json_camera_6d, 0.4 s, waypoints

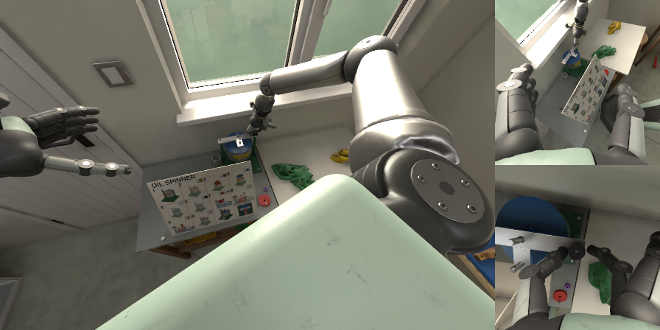R 43 -175 865, -10 32 94, 88 -42 24, 29, tips 0 -24 145, 23 103 129, 0 23 146, -23 102 130. L -291 -44 334, 53 -19 83, 65 71 -26, 126, tips 0 76 145, 23 -74 147, 0 -74 147, -23 -74 147. Base. Camera 841, 0 -55 -84
{"right": {"position": [0.043, -0.175, 0.865], "rotation": [-0.472, -0.850, 0.236, 0.876, -0.420, 0.239], "gripper": 0.029, "thumb": [0.000, -0.024, 0.145], "index": [0.023, 0.103, 0.129], "middle": [0.000, 0.023, 0.146], "ring": [-0.023, 0.102, 0.130]}, "left": {"position": [-0.291, -0.044, 0.334], "rotation": [0.541, -0.674, -0.504, 0.652, 0.714, -0.255], "gripper": 0.126, "thumb": [0.000, 0.076, 0.145], "index": [0.023, -0.074, 0.147], "middle": [0.000, -0.074, 0.147], "ring": [-0.023, -0.074, 0.147]}, "base": [0.000, 0.000, 0.000]}

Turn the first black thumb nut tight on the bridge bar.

{"right": {"position": [0.042, -0.173, 0.865], "rotation": [-0.092, -0.948, 0.306, 0.996, -0.092, 0.013], "gripper": 0.008, "thumb": [0.000, -0.014, 0.142], "index": [0.023, 0.101, 0.131], "middle": [0.000, 0.009, 0.142], "ring": [-0.023, 0.099, 0.132]}, "left": {"position": [-0.291, -0.044, 0.334], "rotation": [0.541, -0.673, -0.504, 0.652, 0.714, -0.255], "gripper": 0.126, "thumb": [0.000, 0.076, 0.145], "index": [0.023, -0.074, 0.147], "middle": [0.000, -0.074, 0.147], "ring": [-0.023, -0.074, 0.147]}, "base": [0.000, 0.001, 0.000]}
